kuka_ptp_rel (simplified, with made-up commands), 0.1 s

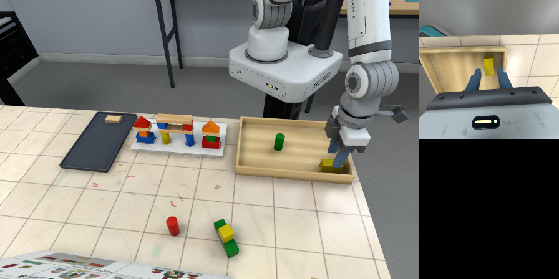R joints -57 35 109 0 36 106, 332 426 61, 0 0 -100, 75 66 0, 37. Torso joints 438. Base. Camera 847 526 566, -47 -53 -71, -72 70 -4

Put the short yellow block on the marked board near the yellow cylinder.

PTP_REL {A1 0.01, A2 0.42, A3 0.16, A4 0.00, A5 -0.62, A6 -0.01}
